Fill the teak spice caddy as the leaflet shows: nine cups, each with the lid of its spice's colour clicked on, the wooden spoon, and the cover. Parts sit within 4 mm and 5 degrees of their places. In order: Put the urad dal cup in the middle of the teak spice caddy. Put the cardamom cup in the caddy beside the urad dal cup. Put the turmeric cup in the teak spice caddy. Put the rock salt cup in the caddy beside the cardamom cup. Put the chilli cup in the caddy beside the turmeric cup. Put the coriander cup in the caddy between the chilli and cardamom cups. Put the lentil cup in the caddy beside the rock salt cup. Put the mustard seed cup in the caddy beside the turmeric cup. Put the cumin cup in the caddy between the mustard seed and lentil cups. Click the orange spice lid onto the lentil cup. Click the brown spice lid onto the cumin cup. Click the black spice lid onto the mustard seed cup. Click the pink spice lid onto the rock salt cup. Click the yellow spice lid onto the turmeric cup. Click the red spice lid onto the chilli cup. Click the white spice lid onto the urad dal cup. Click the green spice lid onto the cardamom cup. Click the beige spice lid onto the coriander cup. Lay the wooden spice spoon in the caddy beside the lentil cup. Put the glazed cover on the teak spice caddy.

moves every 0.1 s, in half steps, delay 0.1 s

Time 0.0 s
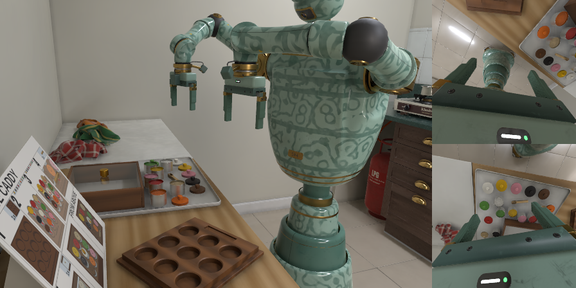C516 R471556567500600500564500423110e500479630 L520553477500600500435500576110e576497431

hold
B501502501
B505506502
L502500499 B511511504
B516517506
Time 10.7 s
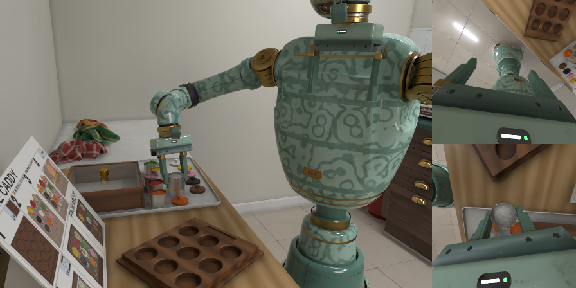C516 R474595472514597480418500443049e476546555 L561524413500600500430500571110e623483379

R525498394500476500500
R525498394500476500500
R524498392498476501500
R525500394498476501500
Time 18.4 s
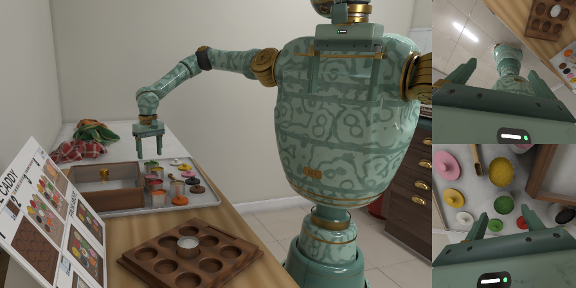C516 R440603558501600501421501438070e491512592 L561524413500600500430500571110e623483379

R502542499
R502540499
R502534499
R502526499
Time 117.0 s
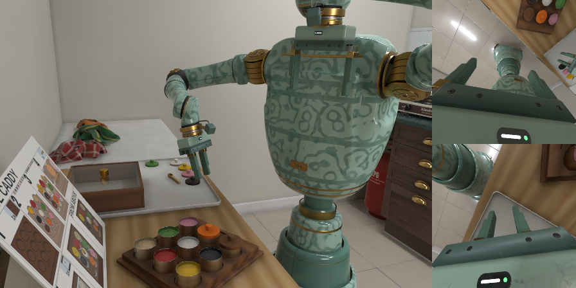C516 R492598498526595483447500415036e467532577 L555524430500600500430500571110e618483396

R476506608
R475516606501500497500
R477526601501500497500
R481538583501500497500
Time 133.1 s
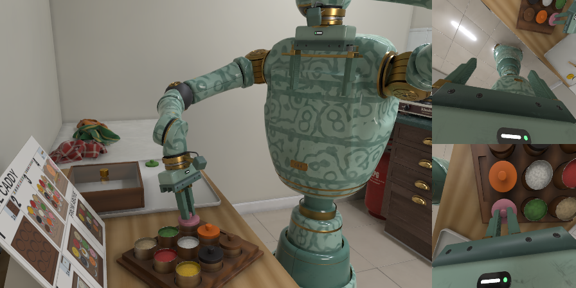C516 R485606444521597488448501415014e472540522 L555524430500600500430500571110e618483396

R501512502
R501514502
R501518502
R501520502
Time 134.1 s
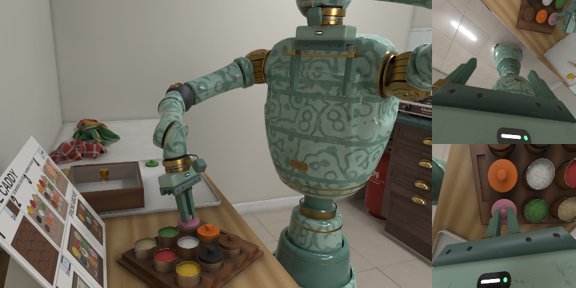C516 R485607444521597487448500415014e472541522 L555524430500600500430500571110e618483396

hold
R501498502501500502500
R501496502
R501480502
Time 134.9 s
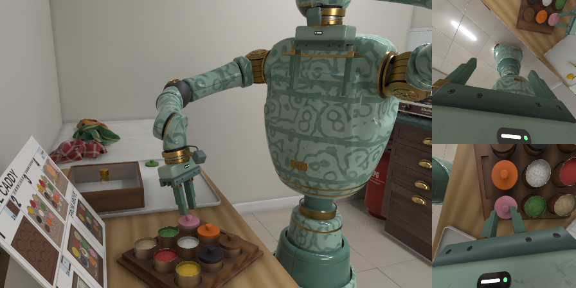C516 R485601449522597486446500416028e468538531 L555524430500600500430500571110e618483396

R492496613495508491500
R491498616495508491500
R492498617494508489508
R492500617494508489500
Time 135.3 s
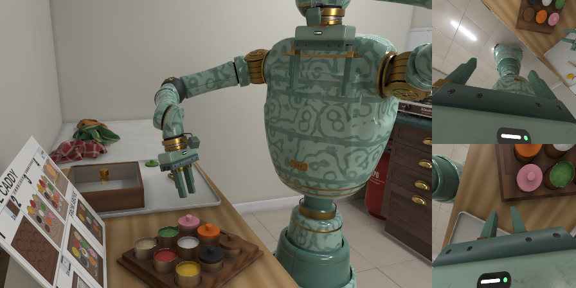C516 R483600469526595481442499419028e465538550 L555524430500600500430500571110e618483396

R491500618494508489500
R491500618495510491500
R491498616495510491500
R491500616495508491500
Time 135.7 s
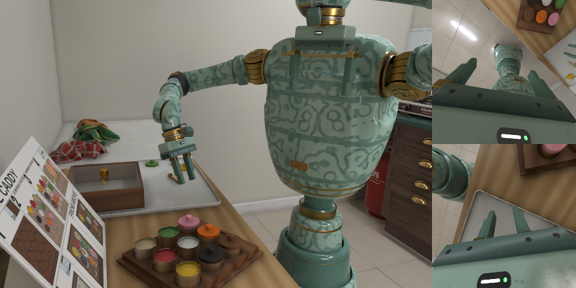C516 R480600493530592475437499423036e468535577 L555524430500600500430500571110e618483396

R490500617494508489500
R491500616494508489500
R492498617494508492500
R491498616494508492500
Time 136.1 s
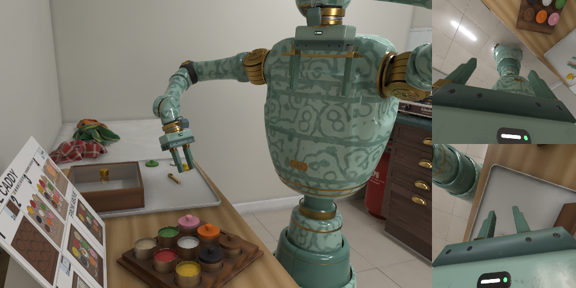C516 R478600520534588468431500427036e480521603 L555524430500600500430500571110e618483396

R491498616494508492500
R491500616494508492500
R491500614494510492500
R490508612494510492500
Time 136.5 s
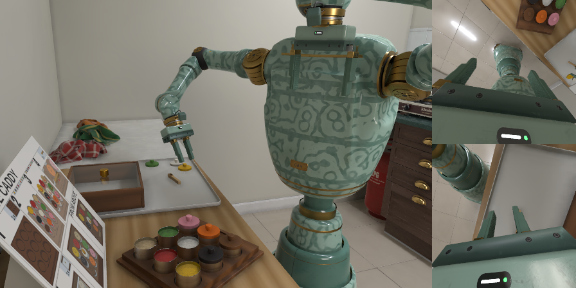C516 R476599544536585461427500432036e491509613 L555524430500600500430500571110e618483396

R490516609494508492500
R492528595494506492500e515498510
R494536574494506494500e506514506
R497536549
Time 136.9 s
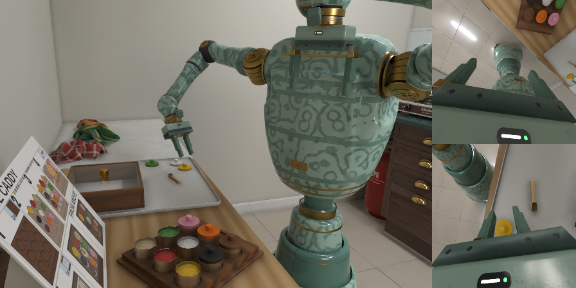C516 R474602563537581455423500436036e495506616 L555524430500600500430500571110e618483396

R498530530499502498500
R499518514
R500506504
hold
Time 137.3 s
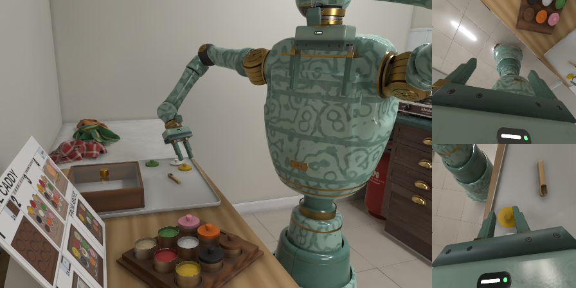C516 R473609571538580453422500438036e494509616 L555524430500600500430500571110e618483396

hold
R496514502
R492528502
R492532502
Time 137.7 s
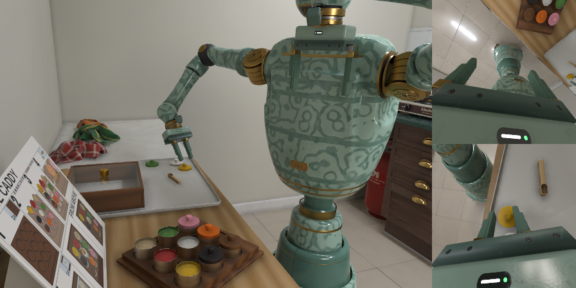C516 R473610571538580453422500438036e493510615 L555524430500600500430500571110e618483396

R496526502
R500518500498500501500
R502510499
hold
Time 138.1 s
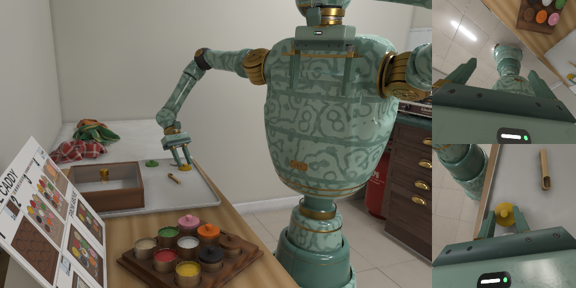C516 R472615571538580453422500438036e490513613 L555524430500600500430500571110e618483396

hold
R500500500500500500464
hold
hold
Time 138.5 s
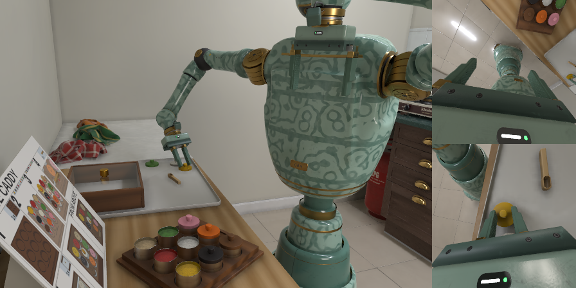C516 R472616571537580452421500438017e490513613 L555524430500600500430500571110e618483396

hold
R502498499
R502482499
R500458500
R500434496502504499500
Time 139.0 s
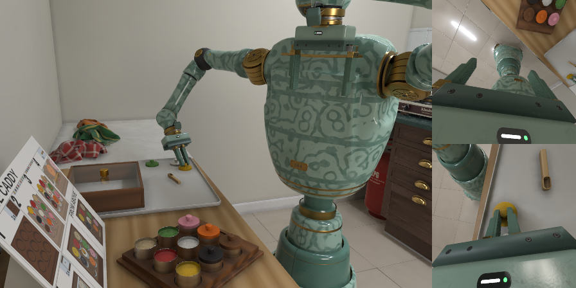C516 R472614571537580452422500438014e491513614 L555524430500600500430500571110e618483396

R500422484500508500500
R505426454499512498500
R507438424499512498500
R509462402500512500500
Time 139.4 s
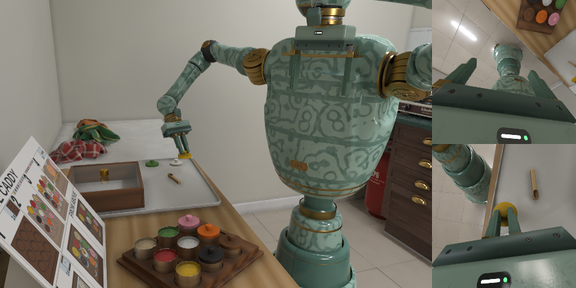C516 R472600567535580451418500442016e497505617 L555524430500600500430500571110e618483396

R511482392498514501500
R510494388497514499500
R509496386497514499500
R509498386498514501500
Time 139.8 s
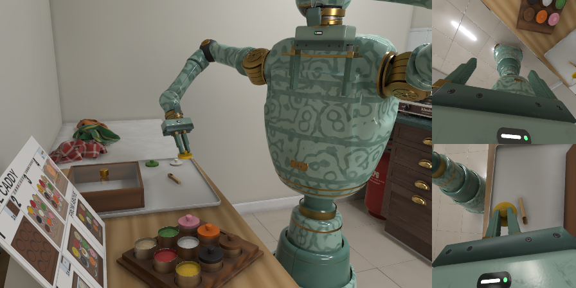C516 R474595545531580448414501450014e494505615 L555524430500600500430500571110e618483396

R510500388499514503500
R510500388498514501500
R509498386498514501500
R510498388500514500500
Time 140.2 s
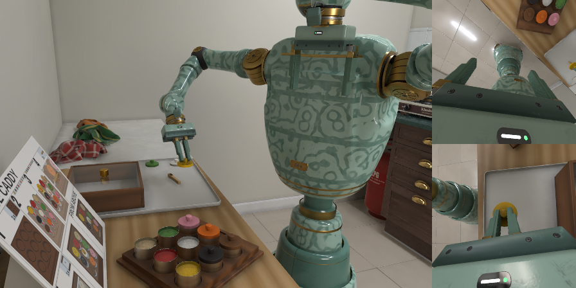C516 R476595522526580445409500458014e486514609 L555524430500600500430500571110e618483396

R509498386501514502500
R510500388499514503500
R510500388498514501500e457556423
R509498389498514501500
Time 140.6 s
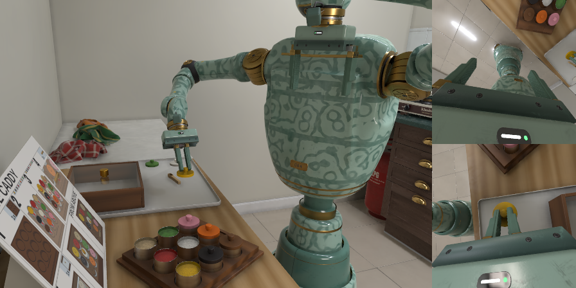C516 R479595499520580443406501467014e476527597 L555524430500600500430500571110e618483396

R508498387499514503500
R510500388501514502500
R509500389500514500500
R509500389500514500500
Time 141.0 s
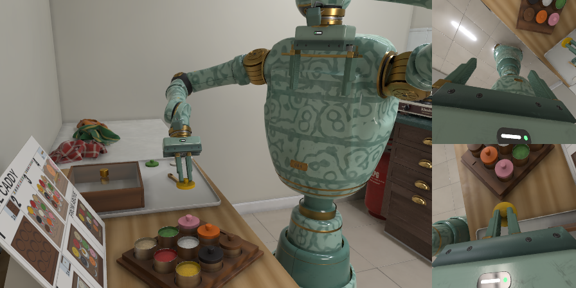C516 R481595472515580441403501477014e468540573 L555524430500600500430500571110e618483396

R509500389499514503500
R510500388499514503500
R511500390501514502500
R510500391501514502500
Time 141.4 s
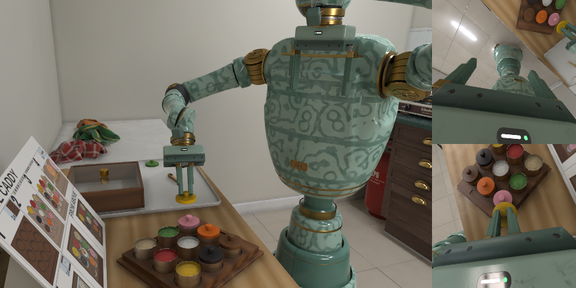C516 R483595449509579440401501486014e468547550 L555524430500600500430500571110e618483396

R510500391499514503500
R510502388498514501500
R511506392500514500500
R508512405501512502500
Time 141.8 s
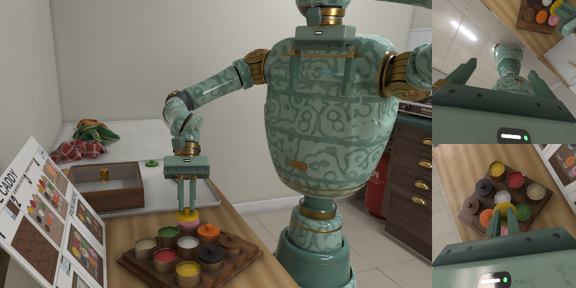C516 R485595429504579439400501495014e471549533 L555524430500600500430500571110e618483396

R506516422499510503500
R505520445499506503500
R503522467501504502500
R501516486
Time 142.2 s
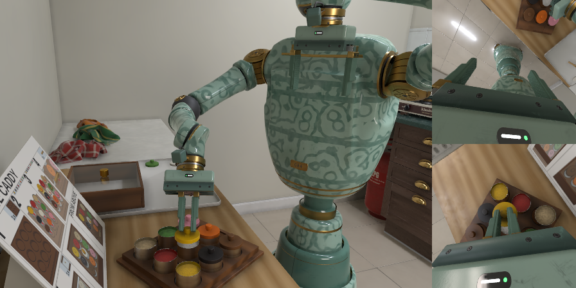C516 R486598411499579439400500502014e480550515 L555524430500600500430500571110e618483396

R500506496
hold
hold
R502500490
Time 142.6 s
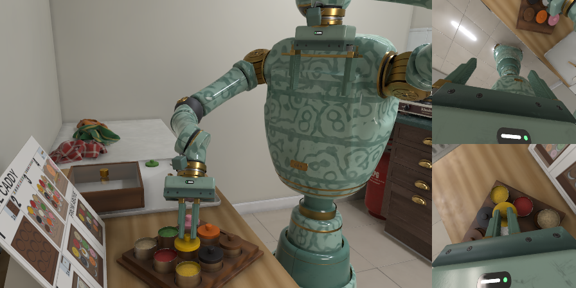C516 R486600410498580440400500503014e480551515 L555524430500600500430500571110e618483396

R503500476
R504498461
R505500454
R507506449
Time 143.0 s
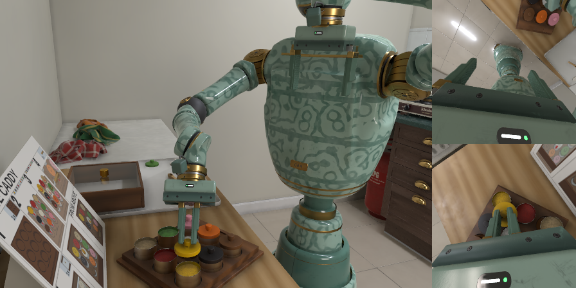C516 R487600403499580440400500502014e485550507 L555524430500600500430500571110e618483396

R507514449
R504520466
R502524487
R500520500
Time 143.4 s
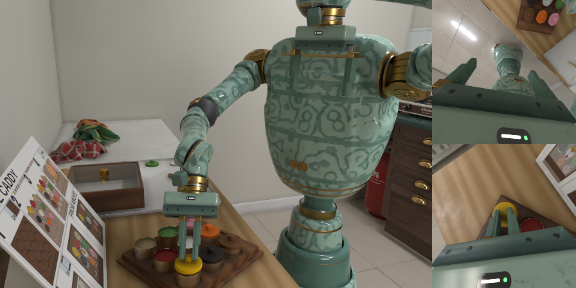C516 R488604395499580440400500503014e492549500 L555524430500600500430500571110e618483396

R499516503
R500510500
R501512502
R501516502
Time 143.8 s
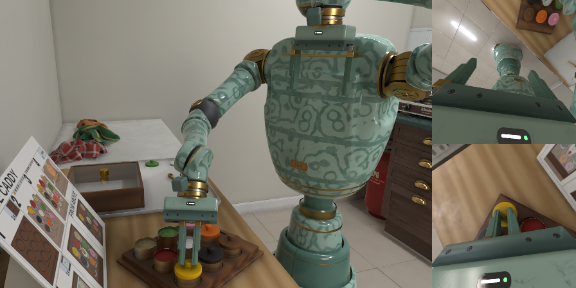C516 R488606395498579439400500503014e493551500 L555524430500600500430500571110e618483396

R501520502
hold
hold
hold
R499508503
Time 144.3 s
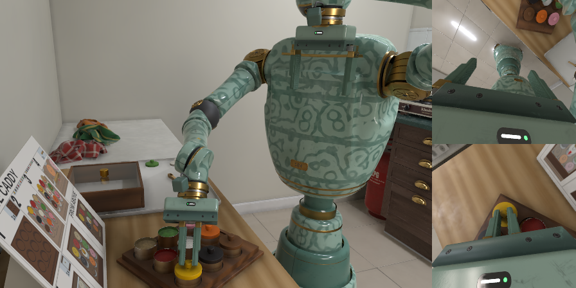C516 R488606395498579438400500503014e493551500 L555524430500600500430500571110e618483396

R499502503502500499514
R501500502
R501500502
hold
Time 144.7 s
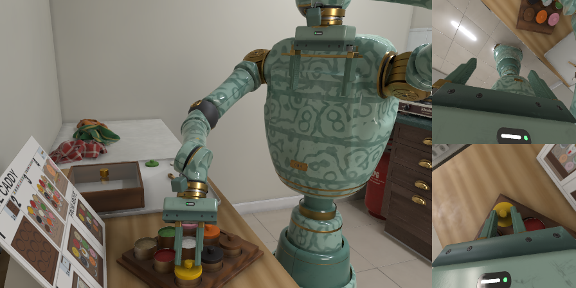C516 R488606395499579439400500503028e492551500 L555524430500600500430500571110e618483396

R501496502
R501478502
R497456504500502500500
R491440521503506501500
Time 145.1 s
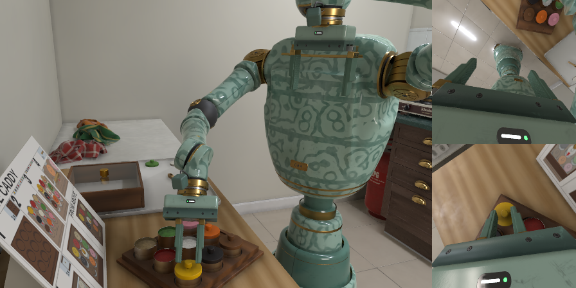C516 R488602396498579439400500503028e491549501 L555524430500600500430500571110e618483396

R482438543504510500500
R468454572504514500500
R457476598504514498508
R452492610504514498500
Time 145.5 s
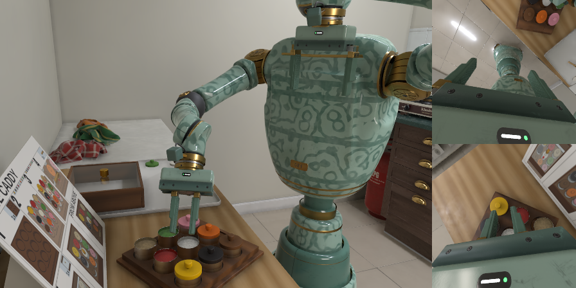C516 R483593406493581441401500511031e482546508 L555524430500600500430500571110e618483396

R453498611504516498500
R455502610504516498500
R453502611504516498500
R453502611506514499500
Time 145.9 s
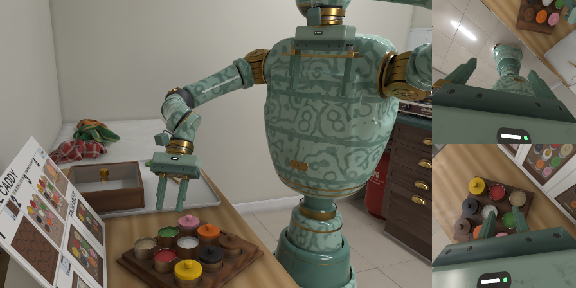C516 R473592429488582444402500522036e471546529 L555524430500600500430500571110e618483396

R453502611506514499500
R453502611504516498500
R454502613504516498500
R454502613505516497500
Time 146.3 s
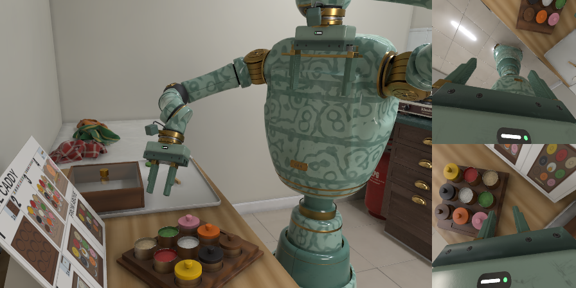C516 R464592452482583447405500532036e466544550 L555524430500600500430500571110e618483396

R454502613505516497500
R453502611505516497500
R451502612504514498500
R453502611504514498500
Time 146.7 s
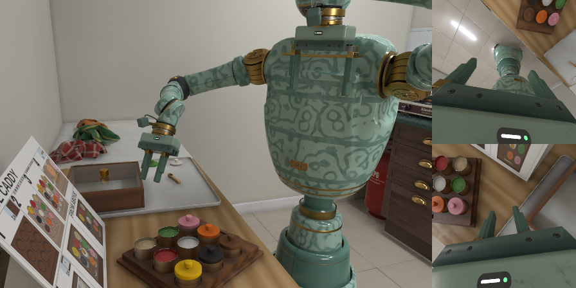C516 R453592478478585452410501544036e468537576 L555524430500600500430500571110e618483396

R454502613504516498500
R456500612505516497500
R453500611505516497500
R455500610504514498500
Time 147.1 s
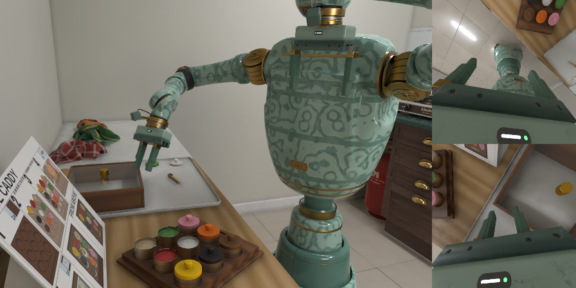C516 R444592498474586457415501552036e472531589 L555524430500600500430500571110e618483396

R456502612504514498500
R456500612504516498500
R455500610504516498500
R455500610504516498500
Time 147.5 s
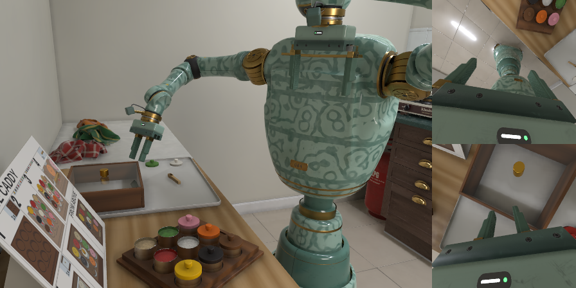C516 R435592521471588462421500561036e479521602 L555524430500600500430500571110e618483396

R455502610504516495500
R455506610504516495500e528472528
R456512609504514498500e522482520
R459528606504514498500e513490511
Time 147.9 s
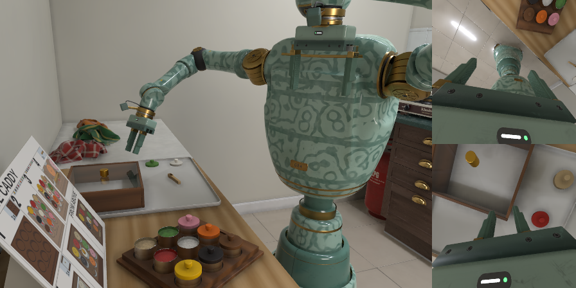C516 R425593544469589467429501570036e486513609 L555524430500600500430500571110e618483396

R463544597504514498500e505500504
R471558577503514496500
R477558555502512499500
R485548540502508499500
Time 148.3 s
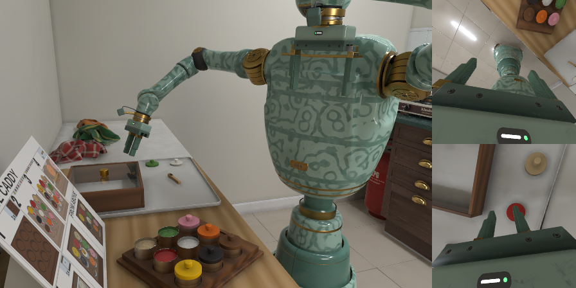C516 R417605563467590472436501577036e486514609 L555524430500600500430500571110e618483396

R490534528
R497518515502502499500
hold
hold
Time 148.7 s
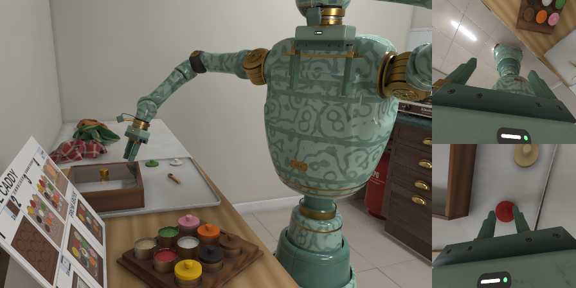C516 R416609567467591473438501578036e485516608 L555524430500600500430500571110e618483396

hold
hold
hold
R497514499499500503500
R497528499
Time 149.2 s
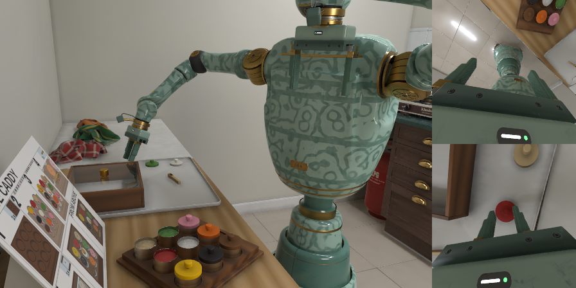C516 R416609567467591474438500579036e485516608 L555524430500600500430500571110e618483396

R500532500
R499526503
R500516500498500501500
R500508500
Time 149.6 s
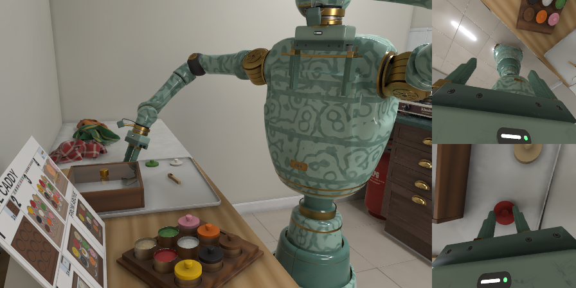C516 R415616567466590473438500578036e483519606 L555524430500600500430500571110e618483396

hold
hold
hold
R503502501500500500464
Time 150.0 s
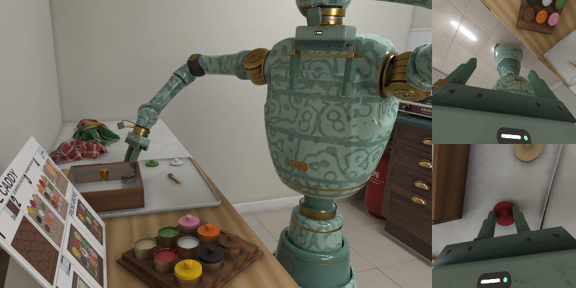C516 R415616567466590473438500579036e483519606 L555524430500600500430500571110e618483396

hold
hold
hold
R498490501
R498472501
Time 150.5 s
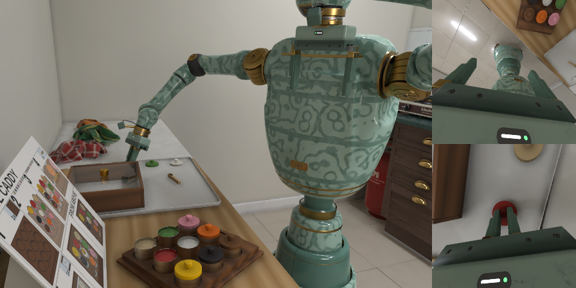C516 R416616567465590473438500579014e483519607 L555524430500600500430500571110e618483396

R499446498
R503424496500496500500
R508414482502492499500
R516412458500492500500
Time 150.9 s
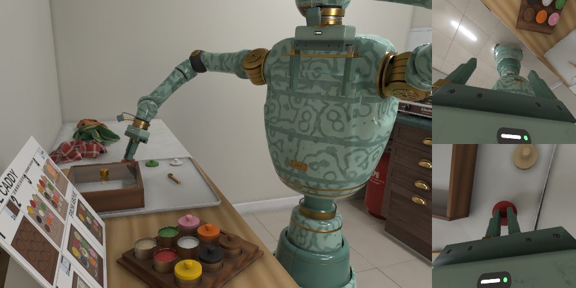C516 R415606567466590472437500578014e486514609 L555524430500600500430500571110e618483396

R525428432500492500500
R533456412500490500500
R537480399500490500500
R538492393500490500500
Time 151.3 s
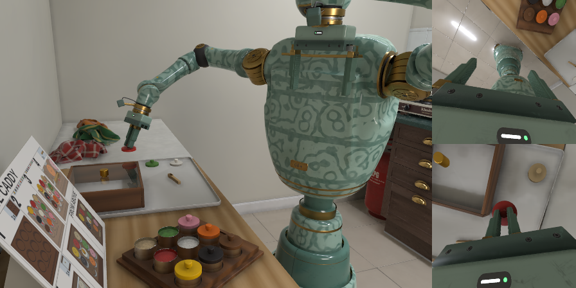C516 R420592555467590471433500574014e488510611 L555524430500600500430500571110e618483396

R541496394498490501500
R541498394497490499500
R541498394497492499500
R539500395500492500500
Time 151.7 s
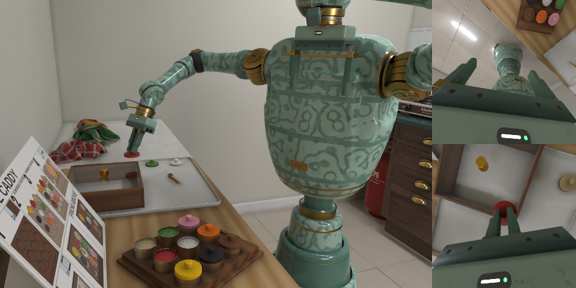C516 R429591533470590468427500569014e483516606 L555524430500600500430500571110e618483396

R539498395500490500500
R540498392500490500500e461544439
R541498394498490501500
R539498395499490503500
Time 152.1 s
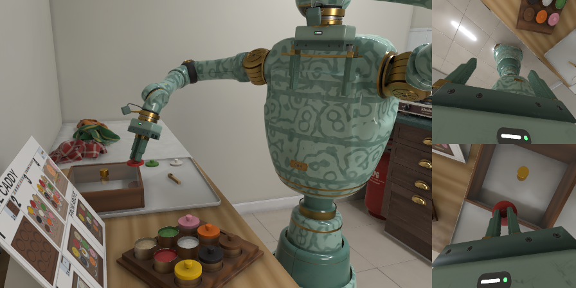C516 R437591511473590466423501564014e475526596 L555524430500600500430500571110e618483396

R542500396500492500500
R541498394500492500500
R541498394500490500500
R541498394498490501500
